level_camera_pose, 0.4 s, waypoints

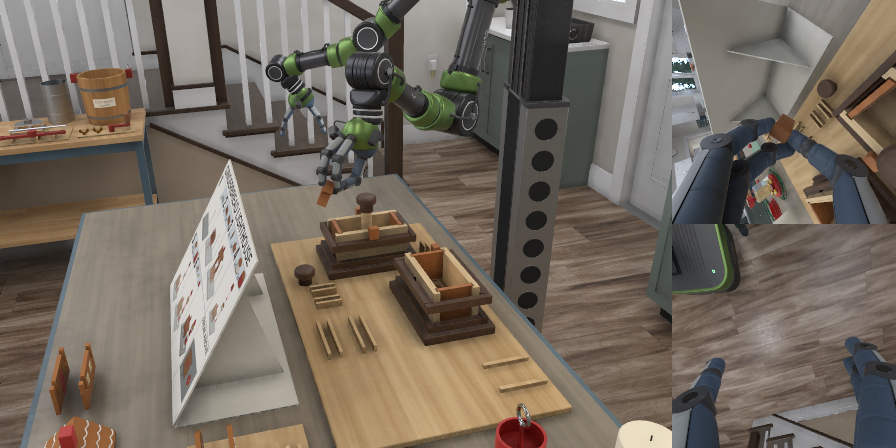R -143 714 2218, 0 100 0, -100 0 -2, 126, tips 0 -75 146, 12 74 147, -12 74 147. L -23 487 1167, -51 61 -61, 49 78 38, 0, tips 0 11 143, 12 -17 147, -12 6 140. Base. Camera 699, -2 44 90, 100 4 0
R464679805500600500400500498126t500500500i500500500m500500500 L494622542449561439549578538000t500500500i500500500m500500500 B500500500

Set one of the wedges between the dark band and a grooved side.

L509624530467579449593537497000t500480491i500534481m500507496
